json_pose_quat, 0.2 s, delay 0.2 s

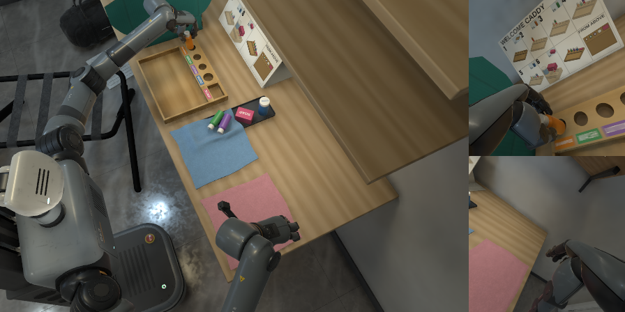R 536 -217 263, 0 0 -100, 100 0 0, 96, tips 17 -13 122, 29 106 123, 6 107 125, -18 107 121. L 589 664 100, -1 -1 -100, -95 -32 1, 23, tips 17 -25 123, 25 -64 124, 6 -66 125, -14 -43 56. Base. Camera 352 -384 1207, 17 39 -90, 93 -37 2
{"right": {"position": [0.536, -0.217, 0.263], "rotation": [0.000, -0.707, -0.707, 0.000], "gripper": 0.096, "thumb": [0.017, -0.013, 0.122], "index": [0.029, 0.106, 0.123], "middle": [0.006, 0.107, 0.125], "ring": [-0.018, 0.107, 0.121]}, "left": {"position": [0.589, 0.664, 0.100], "rotation": [0.009, 0.813, -0.582, 0.000], "gripper": 0.023, "thumb": [0.017, -0.025, 0.123], "index": [0.025, -0.064, 0.124], "middle": [0.006, -0.066, 0.125], "ring": [-0.014, -0.043, 0.056]}, "base": [0.000, 0.000, 0.000]}

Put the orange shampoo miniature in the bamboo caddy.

{"right": {"position": [0.536, -0.218, 0.263]}, "left": {"position": [0.593, 0.663, 0.101], "rotation": [0.012, 0.813, -0.582, -0.013], "gripper": 0.008, "thumb": [0.018, -0.031, 0.122], "index": [0.025, -0.062, 0.124], "middle": [0.006, -0.060, 0.123], "ring": [-0.013, -0.043, 0.057]}}
